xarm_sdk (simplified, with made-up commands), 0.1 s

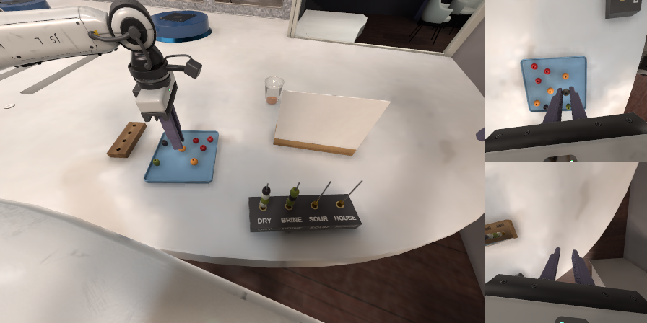R 599 -395 177, 0 0 -100, -24 -97 0, 30. L 412 310 103, 1 1 -100, -91 -42 -1, 18. Base. Head 20 51. Camera 142 26 444, 60 22 -77, 34 -94 0
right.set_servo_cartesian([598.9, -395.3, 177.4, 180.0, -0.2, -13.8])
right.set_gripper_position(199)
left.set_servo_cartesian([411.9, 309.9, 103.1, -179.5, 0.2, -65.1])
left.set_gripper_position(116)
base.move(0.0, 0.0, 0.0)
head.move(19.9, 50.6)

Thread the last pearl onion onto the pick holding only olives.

right.set_servo_cartesian([599.0, -395.3, 177.2, 180.0, -0.2, -13.7])
left.set_servo_cartesian([404.0, 256.0, 120.1, -179.8, -0.2, -65.2])
left.set_gripper_position(87)
base.move(0.0, 0.1, 0.0)
